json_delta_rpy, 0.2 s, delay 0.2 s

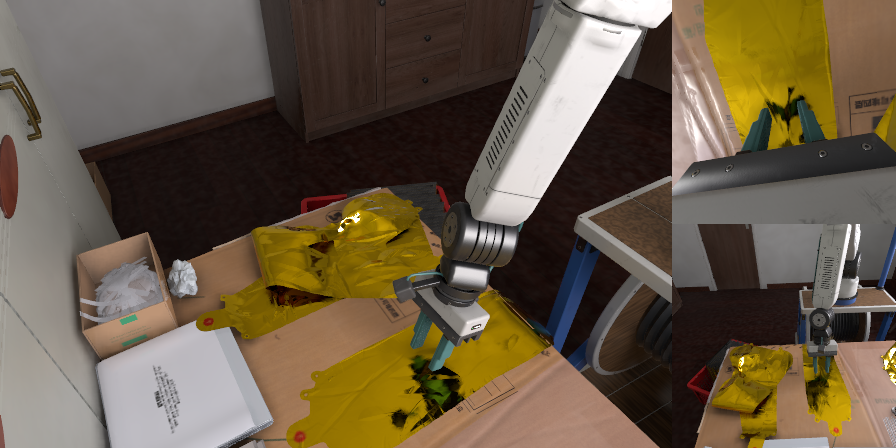R 690 -197 28, 31 2 -95, 6 -100 0, 37. Camera 975 162 688, -29 -70 -65, -90 44 -7

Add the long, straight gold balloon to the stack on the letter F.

{"arm": {"position": {"x": 0.1, "y": 0.2, "z": -4.2}}}
